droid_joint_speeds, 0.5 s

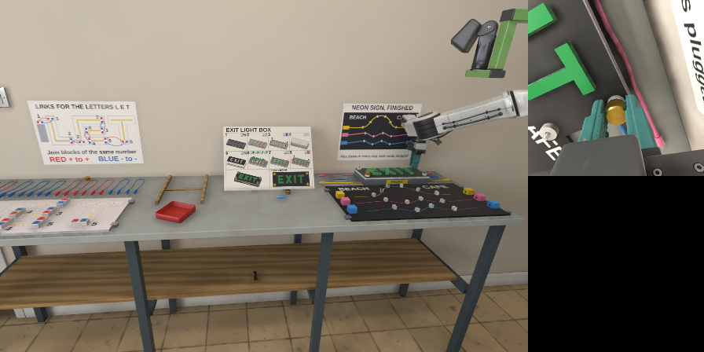R joints -46 64 85 73 -63 -87 -102, 870 42 69, 0 0 -100, 97 -25 0, 24. Torso joints 549. Base. Camera -458 991 537, 93 -11 -36, -11 -99 2

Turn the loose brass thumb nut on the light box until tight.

[0.00, 0.13, 0.19, -0.01, -0.18, 0.14, 2.05, 0.79, 0.000, 0.000, 0.000, 0.000]
